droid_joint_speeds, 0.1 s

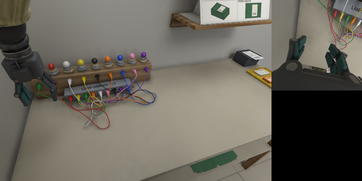R joints 137 -4 6 85 -1 -51 38, 844 -126 995, 0 0 -100, -50 -87 0, 72. Torso joints 597. Base. Camera 371 -55 1351, 48 -58 -66, -75 -66 4

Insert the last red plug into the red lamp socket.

[0.04, -0.01, 0.01, 0.06, 0.01, 0.02, 0.01, 0.36, 0.000, 0.000, 0.000, 0.00]
